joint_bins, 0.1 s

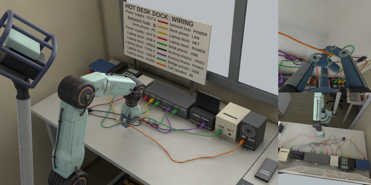R joints -3 -1 110 15 57 -99, 413 74 54, -1 23 -97, -6 97 23, 19, tips 0 29 102, 11 5 147, -11 5 147. Torso joints 41. Base. Camera -504 -884 1179, 59 56 -58, 65 -76 -7

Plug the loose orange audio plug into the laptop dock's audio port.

129 127 126 128 129 136 30 128 128 128 128 128 128 128 128 128 128 128 128 128
